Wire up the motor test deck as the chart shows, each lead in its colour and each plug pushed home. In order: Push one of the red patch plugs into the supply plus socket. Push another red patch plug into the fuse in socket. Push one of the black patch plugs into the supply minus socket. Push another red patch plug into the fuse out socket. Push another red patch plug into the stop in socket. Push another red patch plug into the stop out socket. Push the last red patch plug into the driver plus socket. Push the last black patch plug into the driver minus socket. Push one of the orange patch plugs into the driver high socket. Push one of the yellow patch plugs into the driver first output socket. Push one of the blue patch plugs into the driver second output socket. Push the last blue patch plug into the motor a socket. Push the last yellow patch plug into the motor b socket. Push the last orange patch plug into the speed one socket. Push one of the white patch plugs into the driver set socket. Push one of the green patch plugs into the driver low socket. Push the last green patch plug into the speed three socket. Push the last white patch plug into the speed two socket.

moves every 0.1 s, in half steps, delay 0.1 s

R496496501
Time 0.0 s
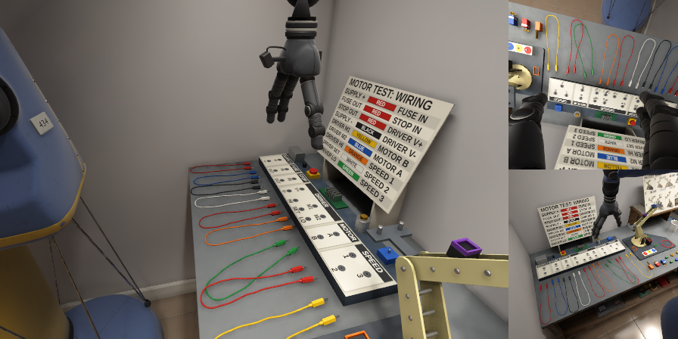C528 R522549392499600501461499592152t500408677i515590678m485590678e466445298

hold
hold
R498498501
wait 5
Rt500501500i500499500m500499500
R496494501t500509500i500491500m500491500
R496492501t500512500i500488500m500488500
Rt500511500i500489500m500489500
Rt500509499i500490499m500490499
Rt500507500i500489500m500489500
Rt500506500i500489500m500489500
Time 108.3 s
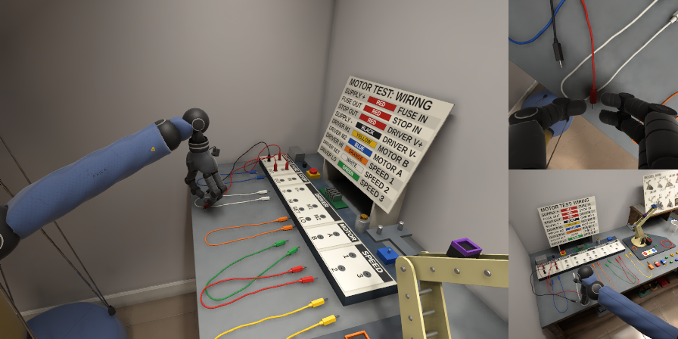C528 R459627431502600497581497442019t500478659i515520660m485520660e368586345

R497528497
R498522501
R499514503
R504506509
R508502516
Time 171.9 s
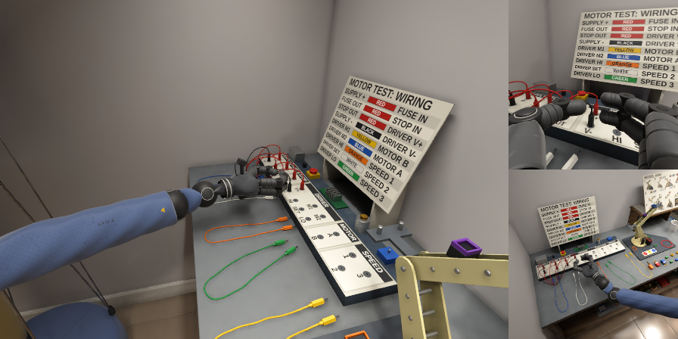C528 R521607439588503548548498412020t500478658i515520660m485521660e389574309

hold
R497482499490500502500
R497468493478498504500
R499466485460490507500e548454434
R500478483445482508500e565436419
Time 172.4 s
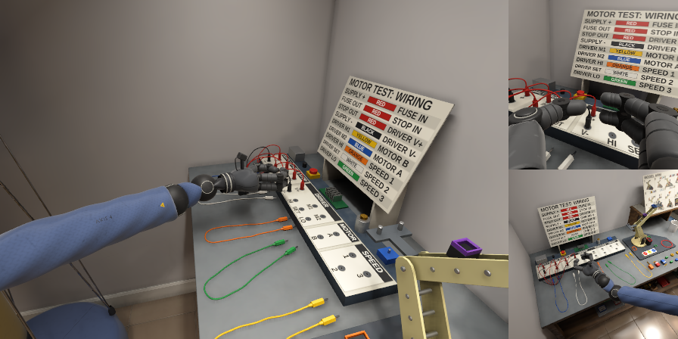C528 R521604438587509548549490413020t500478658i515520660m485521660e391573306

R503482480439474504500e576422415
R502488478439468502500e576416419
R501494476441464501500e574412426
R501496474442460499500e574410437
R501502474445458496500m500499500e572412449
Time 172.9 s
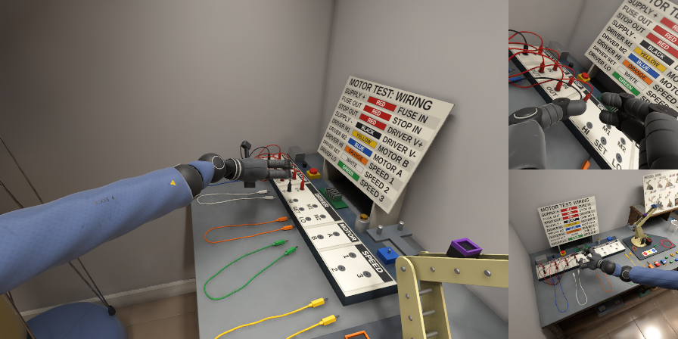C528 R522602433574538556567451444020t500478658i515520660m485521660e409555287

R501502476447456495500
R501504476447454495500
R501506476447452495500
R500510477449452496500
R502508478451450495500
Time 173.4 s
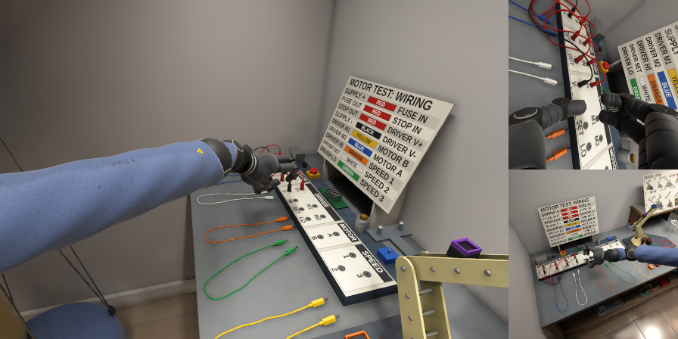C528 R522605427555560558573431501019t500478658i515520660m485520660e425535278

R501510480451450495500e565434518
R501510480451448495500e565436529
R502510482452448497500e562442538
R502512482452448499500e563448551
R501512485452448499500e562452560
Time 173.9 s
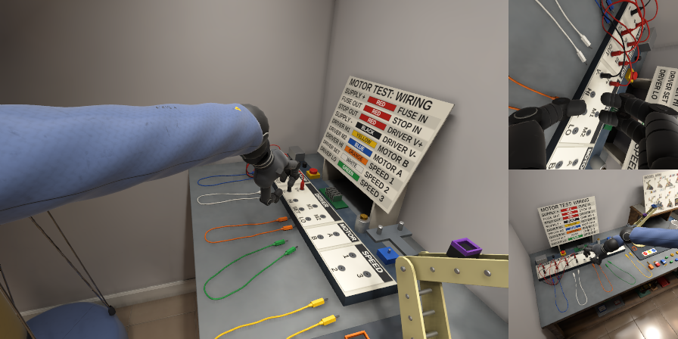C528 R523609421536579549554439558019t500478658i515520660m485520660e439519283

R501514487453448501500e562454571
R500514489454448503500
R501514491455448505500
R501514491453448507500
R499516492452448510500
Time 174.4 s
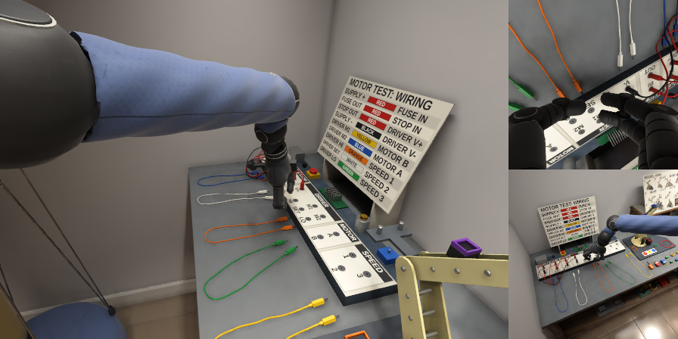C528 R523614417519594527516470594019t500478658i515520660m485520660e453508299

R498514494453450512500
R499514496456452513500
R499516498464464512500
R500516500476478509500
R497510499485490506500
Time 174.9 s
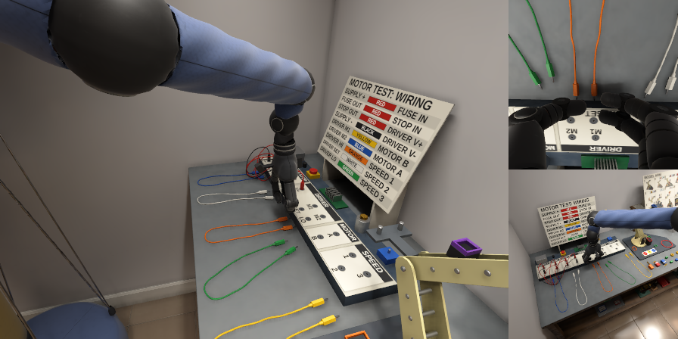C528 R523620415505600498478503598019t500478658i515520660m485520660e463501326

hold
hold
R496498501500500500500
hold
R496500501
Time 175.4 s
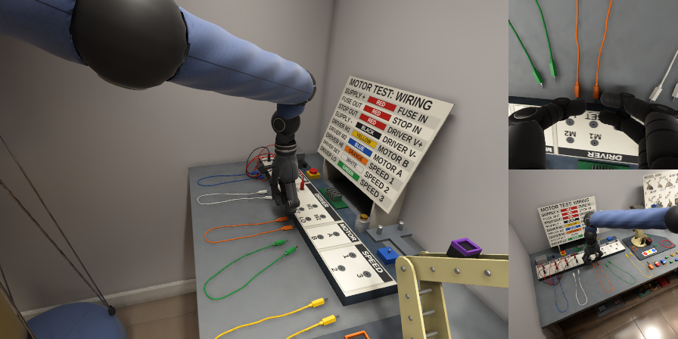C528 R523621414503600495475506597019t500478658i515520660m485520660e464500333

R487512501
R478526500500498500500
R478536498
R481538496
R487536499
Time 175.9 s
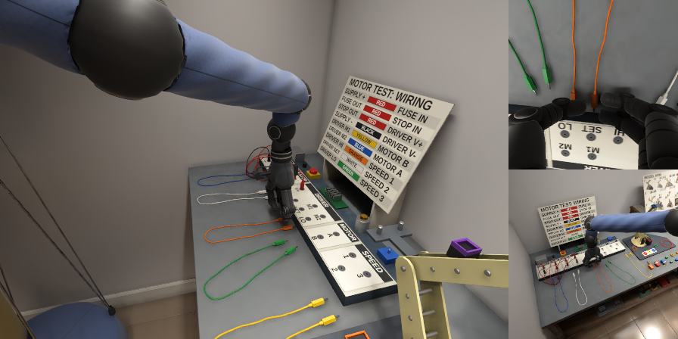C528 R520627414503600494475506597019t500478658i515520660m485520660e463503333

R494530500
R499520503
R496516501
R496508501
Rt500500501
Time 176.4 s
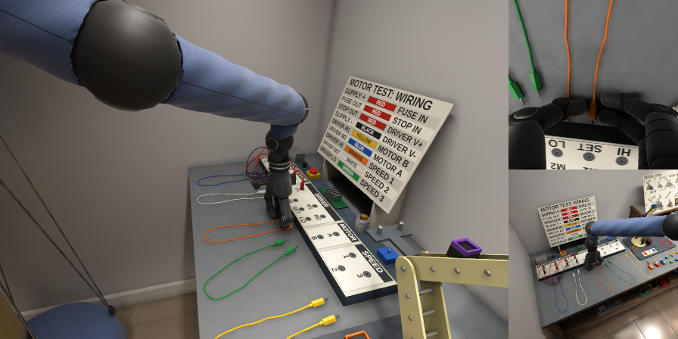C528 R519634414503600494475506597019t500478658i515520660m485520660e461507334

hold
Rt500503501i500496500m500496500
Rt500504501i500495500
Rt500504501m500495500
Rt500503501i500495500m500495500
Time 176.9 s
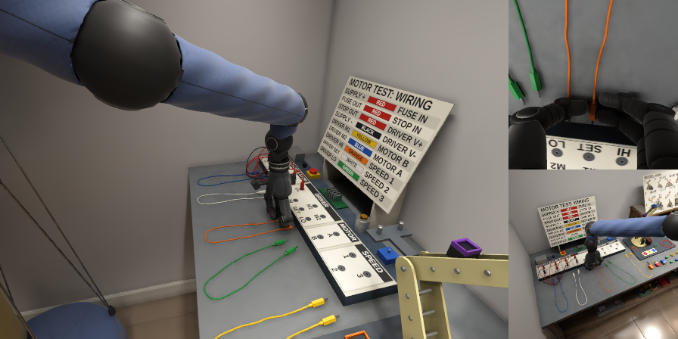C528 R519634414504600494475507596013t500481658i515517660m485517660e461507335

Rt500503500i500495500m500495500
Rt500504500i500495500m500495500
Rt500504500i500495500m500495500
Rt500504500i500495500m500495500
Rt500500499i500501500m500499500
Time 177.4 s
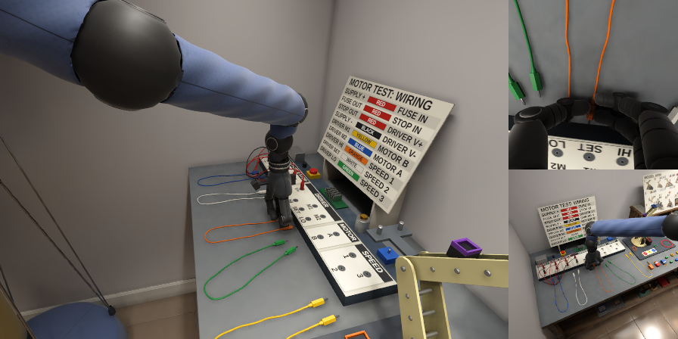C528 R519634414504600494475507596004t500484659i515510660m485511660e461507335

Rt500503498i500498499m500497498
Rt500506497i500497498m500495497
Rt500507497i500495498
hold
hold
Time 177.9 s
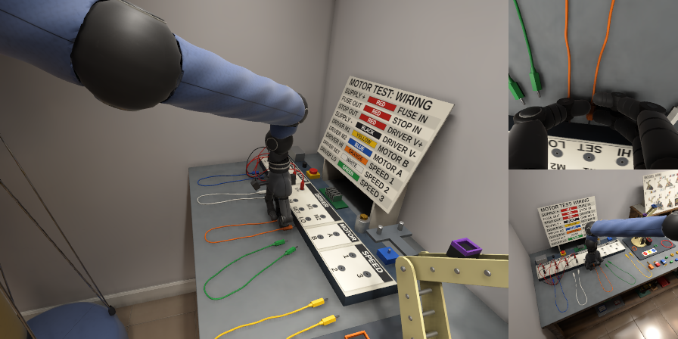C528 R519634414504600494475507596002t500484658i515509660m485510660e461507335

R496506500t500511495i500494497m500491496
R496508500t500516491i500489494m500487493
R496510501t500517490i500488493m500486492
R496508501t500518490m500485492e500500506
R496496501
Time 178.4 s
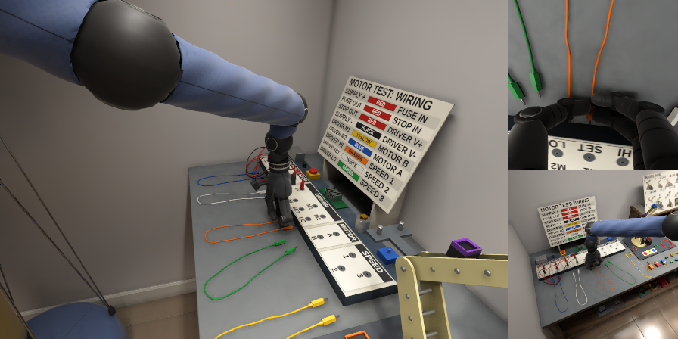C528 R519634414504600494475507596001t500485658i515507660m485510660e461507335

R496484500i500488493
R496476500t500518489m500484491
R497472499
R496480501
R496490501
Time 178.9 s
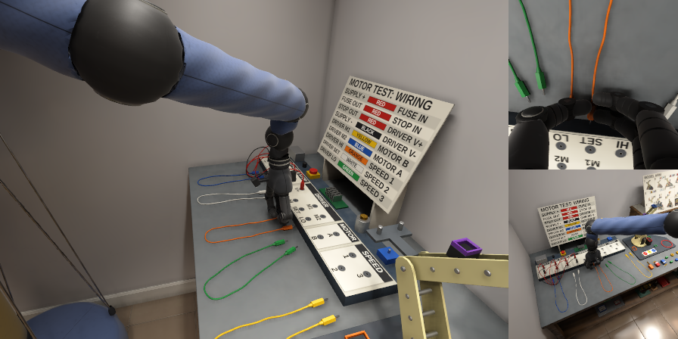C528 R519631414504600494475506597001t500486659i515508660m485511661e462505333

hold
hold
hold
hold
R496496500
hold
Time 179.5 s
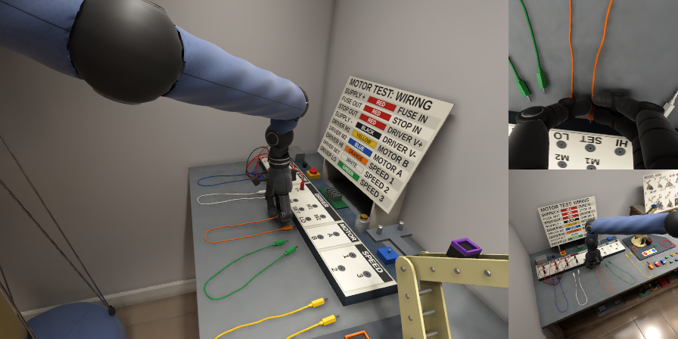C528 R519630414503600495475506597001t500486659i515508660m485511661e462505333

hold
hold
R498492501
R494480502
R478456509502502499500
R459434516507508497500e505474457
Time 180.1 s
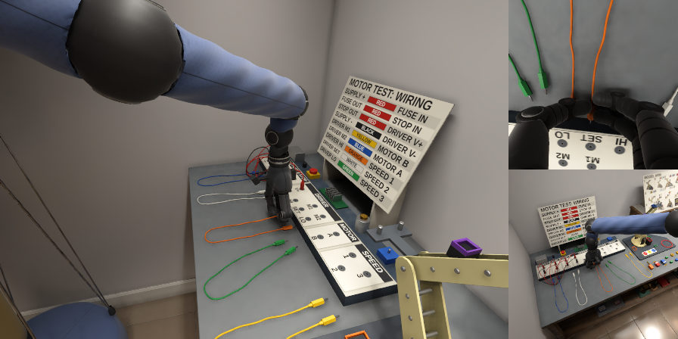C528 R519629414503600495475506597001t500486659i515508660m485511661e462504332

R438420524521520494500e494478412
R422412530535534491500e478492376
R412410532539540491500
R410412535541540495500
R411412541540538498500
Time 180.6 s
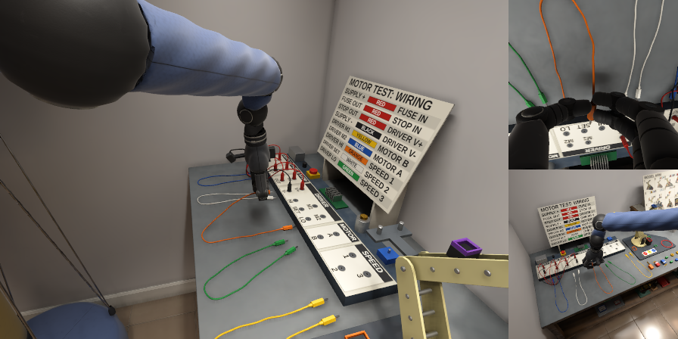C528 R503609420511598514495487599001t500486659i515508660m485511661e459500308

R409414542536536499500
R409414542534534500500
R409414542535534502500e468506435
R406416540536534503500e470508445
R407414542538536505500e469512454
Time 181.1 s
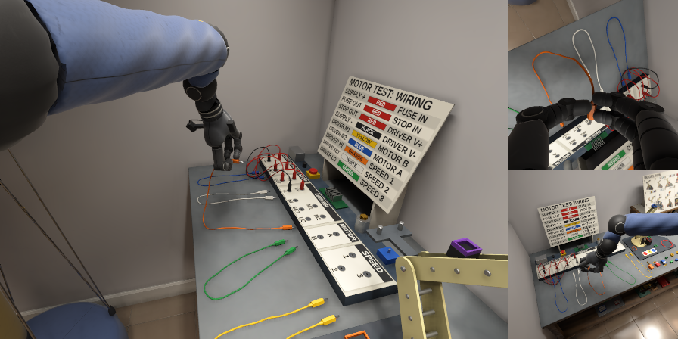C528 R480587430521590538526457587001t500486659i515508660m485511661e451503289

R409416542538536505500
R410414545541538506500
R412418545542542509500
R417418545547544510500
R430428542549544511500
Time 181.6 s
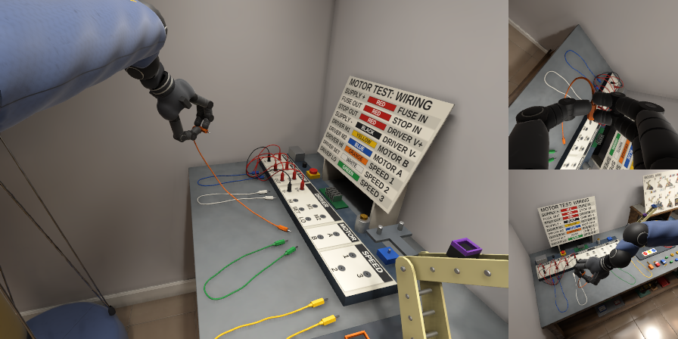C528 R457564440533575557554435554001t500486659i515508660m485511661e446508282

R446440538550544513500e445564474
R470460527546540512500e433570466
R490476519540534510500e421578462
R504490511538530509500e410584462
R521502505538528509500e405584466
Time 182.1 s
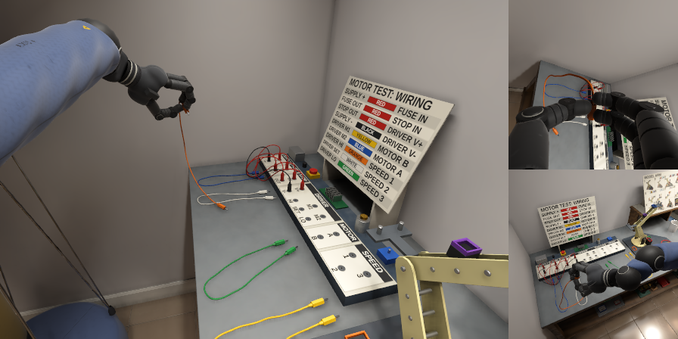C528 R447551448548556567573432504001t500486659i515508660m485511661e434523278

R535514497537528507500e410578473
R551526493539530506500
R574544486542530508500
R595562480544530509500
R606570474541528506500e448536492
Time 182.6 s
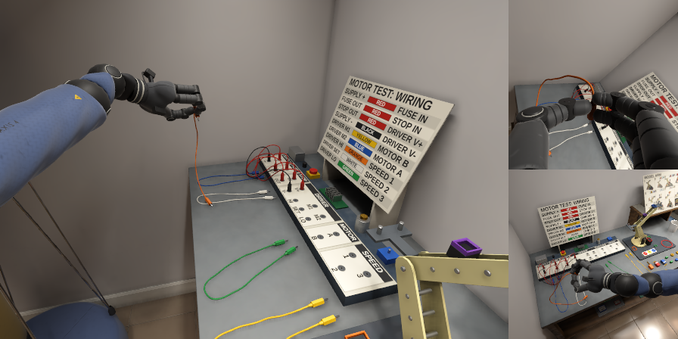C528 R458556447560540569576446465001t500486659i515508660m485511661e415541274

R602574471536524505500e463528497
R602572469532520505500e473522502
R602576469529516504500e478524509
R602576471527514503500e485522517
R600578470527514503500e488524524
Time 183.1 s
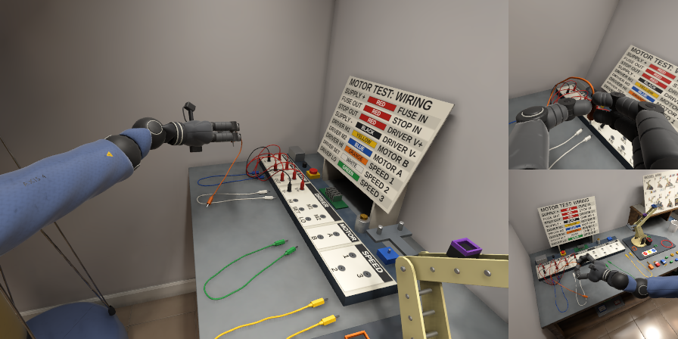C528 R486574441571524567570466438001t500486659i515508660m485511661e406548274

R599578468525512503500e492524529
R597578469524510501500e494528534
R597578469522510502500e497530542
R595580470522508502500e500530551
R593582468524506501500e501532559
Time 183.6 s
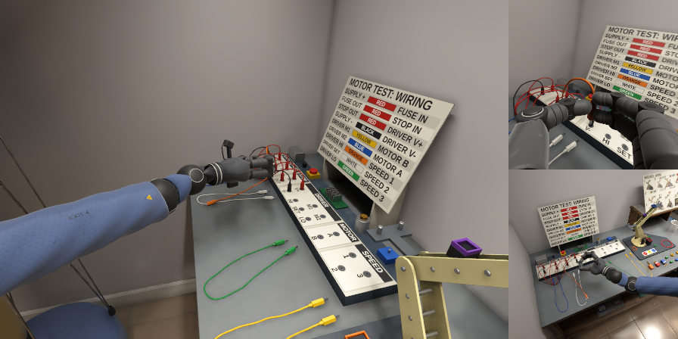C528 R512594434576511564565484426001t500486659i515508660m485511661e404555282

R581578471522504502500e501532564
R560568479515504501500e503526557
R539550485506502500500e506516543
R517528494
hold
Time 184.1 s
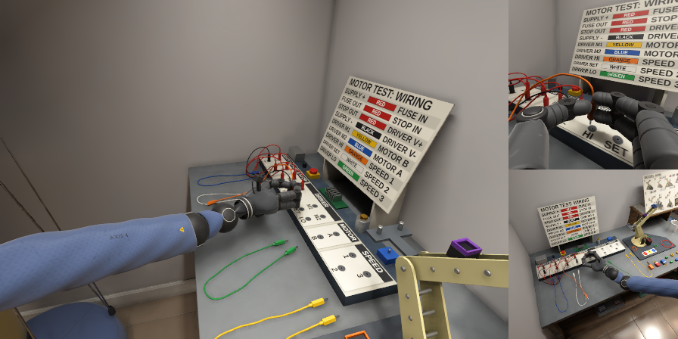C528 R531613428577502563563497423001t500486659i515508660m485511661e405561295

R498498501
hold
hold
R505502509
R512508515498500501500
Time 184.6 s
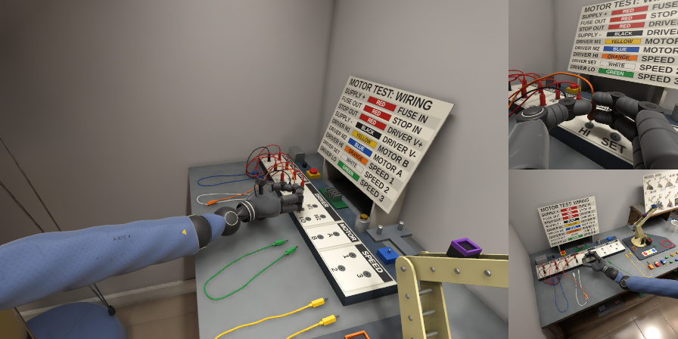C528 R532614427578502563563497422001t500486659i515508660m485511661e405561296

R511510513
R504510505
R496510501
R496508500
R496506500
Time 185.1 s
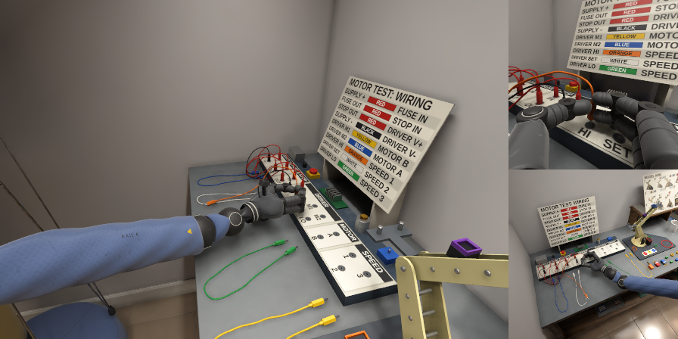C528 R534617430578503563563496423001t500486659i515508660m485511661e406562300

R498502501
hold
hold
R498506501
R498512501
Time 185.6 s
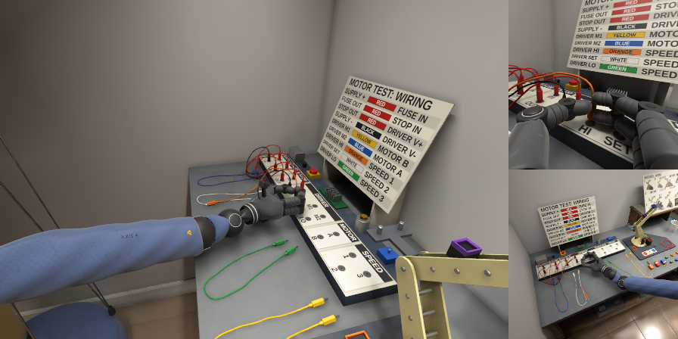C528 R534618429578503563563496423001t500486659i515508660m485511661e406563301

R498516501
R498516501
R496518500
R496522500
R498522501
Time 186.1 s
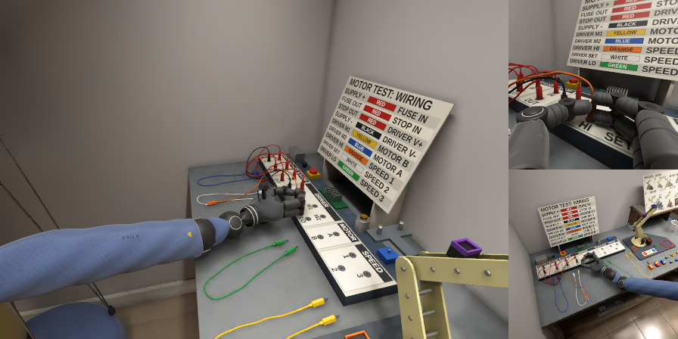C528 R534620429578503563563496423001t500486660i515508660m485511661e405564302

R497526499t500518488i500487491m500483491
hold
R497526499498500501500
hold
hold
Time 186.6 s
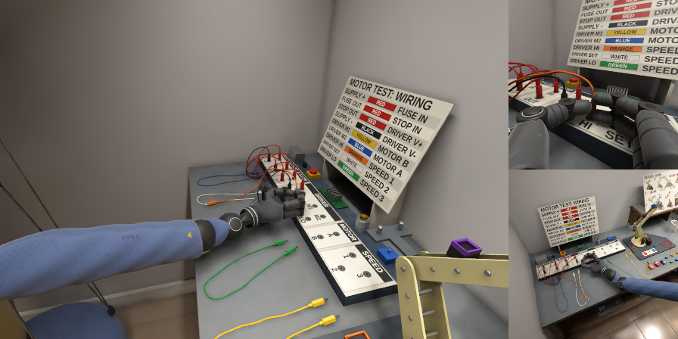C528 R534620430578502563563496423001t500486659i515508661m485511661e405564304

R497512499
R496502500500500500500e502496495
R497500499t500512491i500493494m500489493
R498498501t500502496i500503498m500500497
R496496500t500495499i500510500m500508499
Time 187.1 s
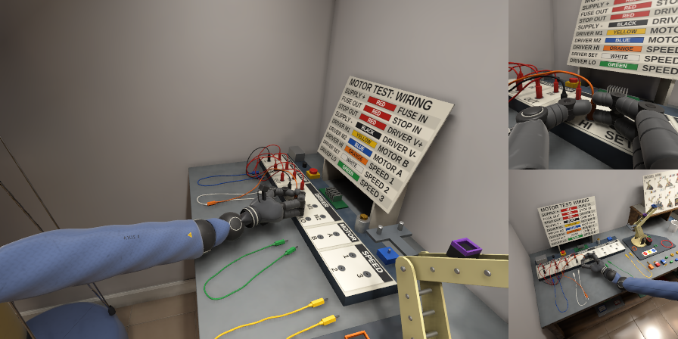C528 R534620430578502563563496422001t500486659i515508660m485511661e406563302

R496492500t500494500i500512500m500509500
R489484494t500493501m500509501
R481474490t500497500i500504500m500504500
R474464482t500498500i500502500m500502500
R471456479
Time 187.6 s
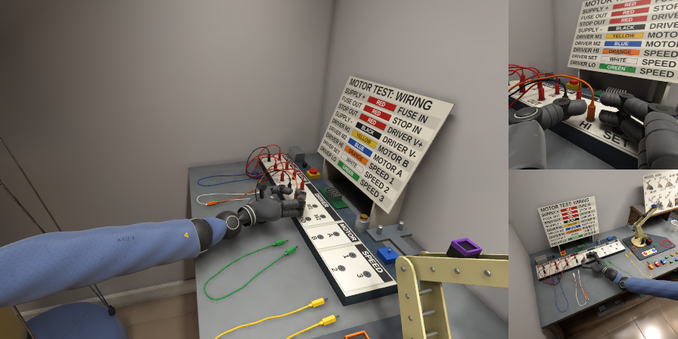C528 R532617428578502563563496422018t500479658i515519660m485520660e404563299

R468454478
R468458478e493482453
R480470486
hold
hold
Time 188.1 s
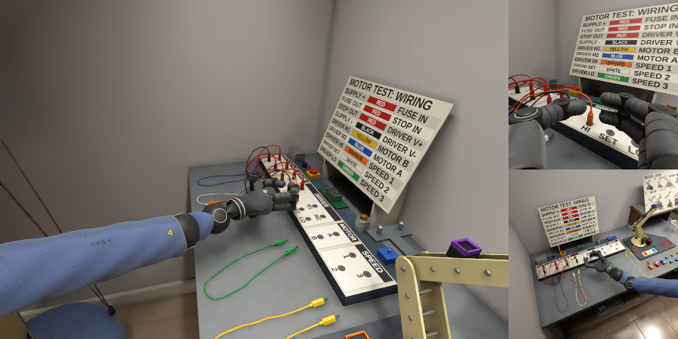C528 R526608423578502563563496422019t500478659i515520660m485520660e402559287

hold
R498486494490500497500
R498476488479500495500
R498472479461498494500
R499478475445496491500e542436443
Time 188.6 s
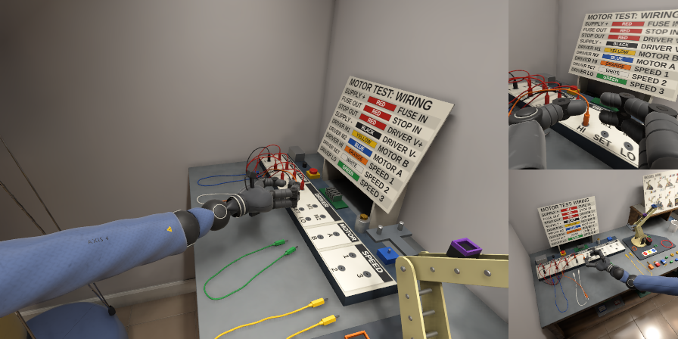C528 R526606421578507563563487423019t500478659i515520660m485520660e403557284

R502482467436492490500e550424440
R500486461437490492500e547422443
R502488454437486492500e542418443
R500488449435482493500e542416447
R502490444435480493500e539414451
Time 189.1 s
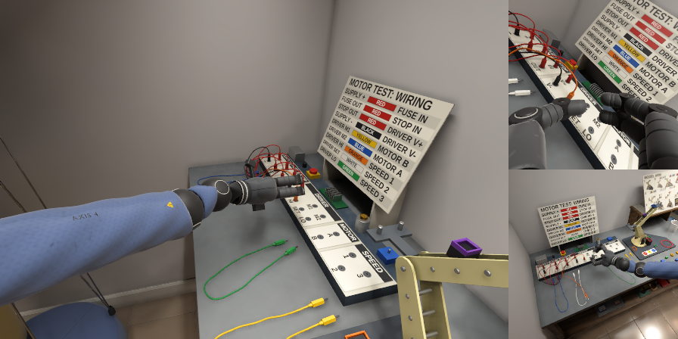C528 R527603411575533558565444448019t500478659i515520660m485520660e414539270

R502494439438478494500e537416458
R503498437439474498500
R505498434440470500500
R504498432442468499500
R505502429442466501500
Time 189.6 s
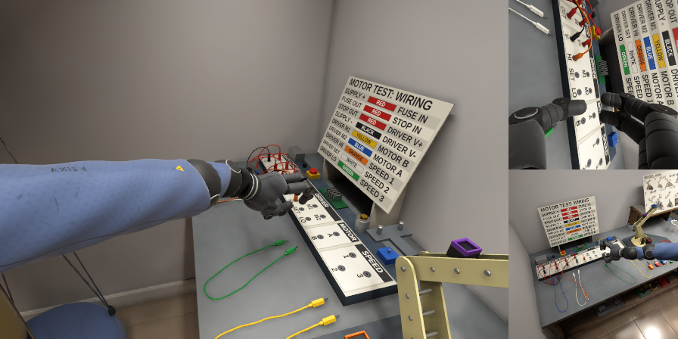C528 R528604394566558548566424501019t500478659i515520660m485520660e423518259

R503504430443464503500
R505506429444462505500
R505508429446460506500e533446502
R506508431450458509500
R506508431452454510500
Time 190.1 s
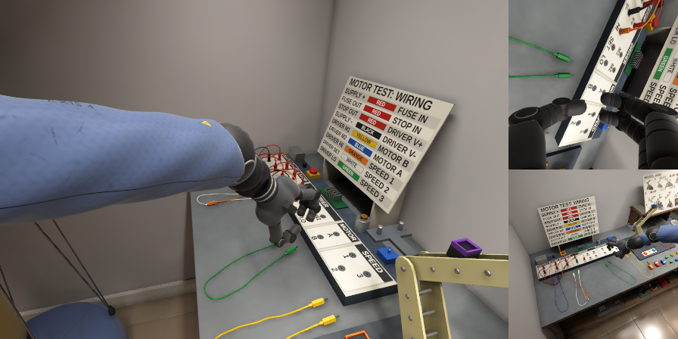C528 R530607375552578535555438557019t500478659i515520660m485520660e429503256

R503512437453454512500
R502514439455452511500
R503514445458450514500
R503516445459450516500
R504516449460448518500
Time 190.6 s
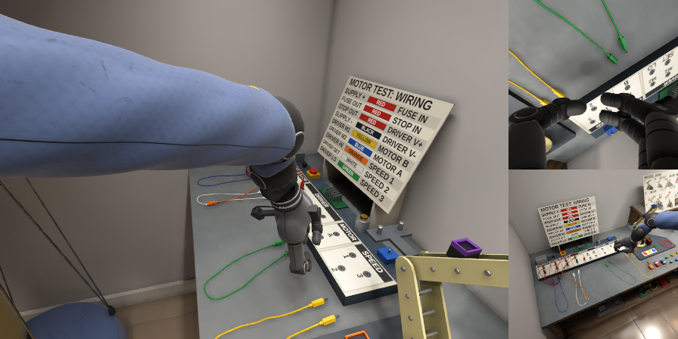C528 R531611358533592520524471593019t500478659i515520660m485520660e437495259

R502518456463448521500e551484560
R501518463466448522500e554486569
R502518471468448523500
R500520478473450523500
R499520485480462521500
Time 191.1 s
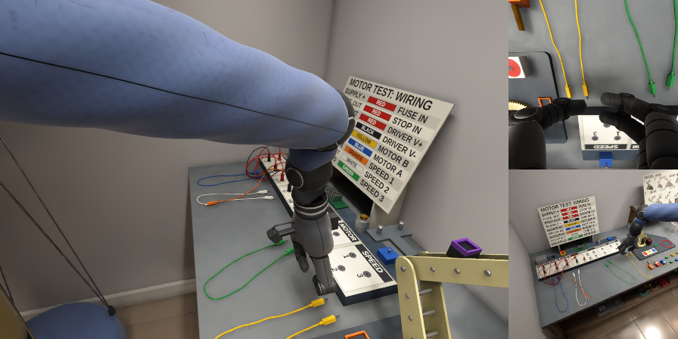C528 R532617347513599501479501598019t500478659i515520660m485520660e448490273

R499520492486476514500
R499512498494488507500
hold
hold
hold
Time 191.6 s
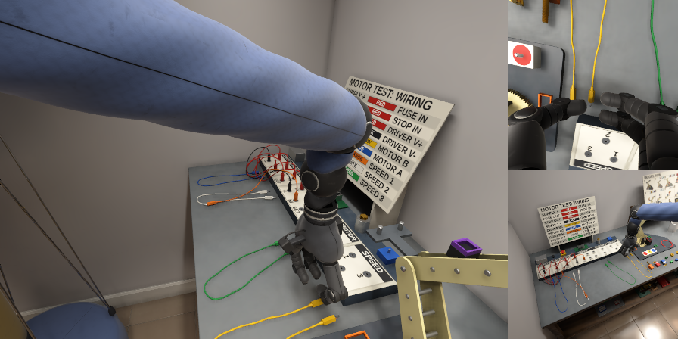C528 R532621344505600495463506593019t500478659i515520660m485520660e453491282

hold
hold
hold
R497498503
hold
hold
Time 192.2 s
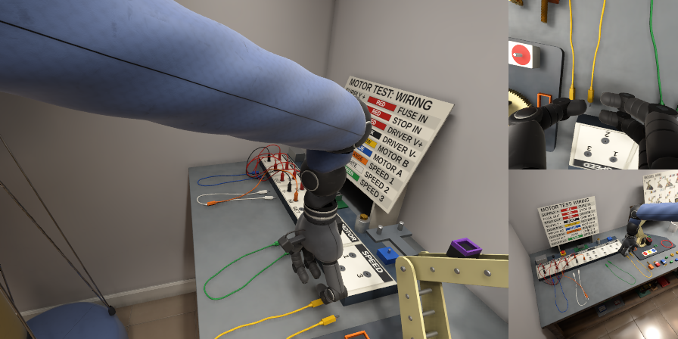C528 R532621345505600495463506593019t500478659i515520660m485520660e453491283

hold
R495510493498502501500
R493524488498504501500
R492534486500504500500
R496536489
R495534493499502498500
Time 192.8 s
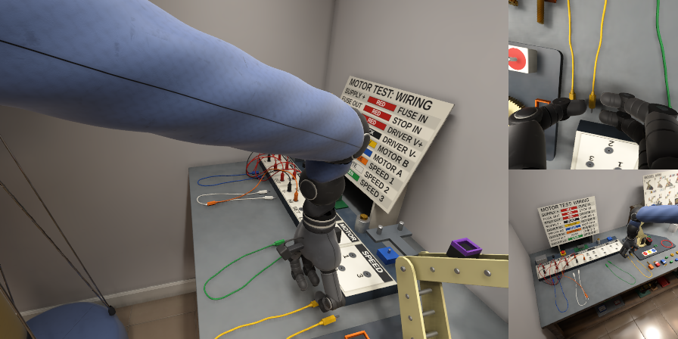C528 R531626343504600495465507593019t500478659i515520660m485520660e452493284

R497528499
R498520501
R496514501
R496508501
hold
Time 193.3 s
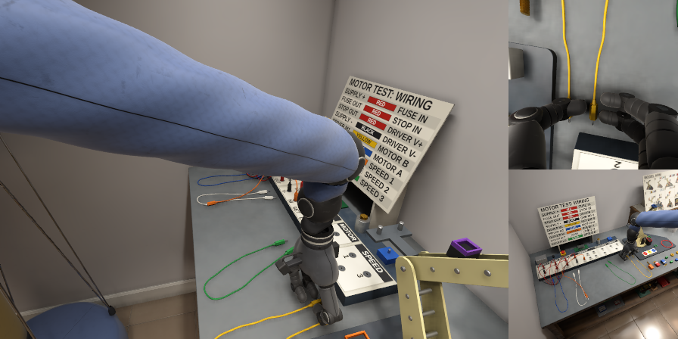C528 R531634342504600494466507594019t500479658i515520660m485520660e452497286

hold
Rt500504501i500496500m500496500
Rt500505501i500495500m500495500
Rm500495500
Rt500503501i500495500m500495500
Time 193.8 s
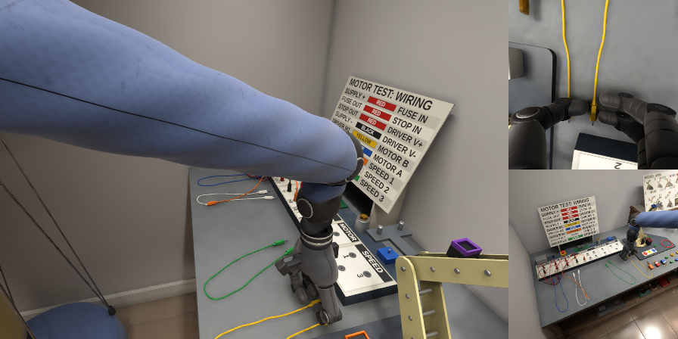C528 R531634342505600494466508594015t500481658i515519660m485519660e452497286

Rt500503500i500495500m500495500
Rt500503500i500495500m500495500
Rt500504500i500495500m500495500
Rt500499500i500495500m500499500
Rt500501499i500499499m500498499
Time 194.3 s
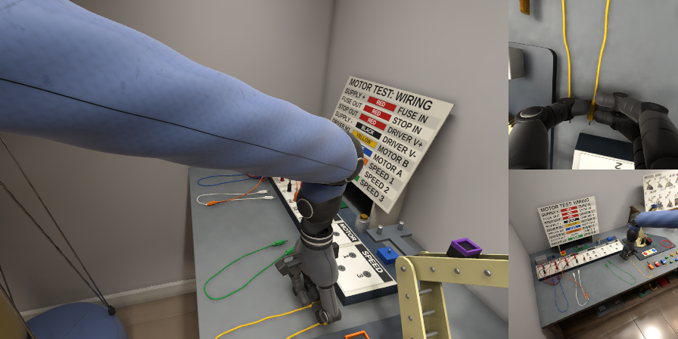C528 R531634341505600494466508594004t500485659i515511660m485512660e452497286

Rt500504498i500498499m500496498
Rt500507497i500497498m500495498
R496500501
hold
hold
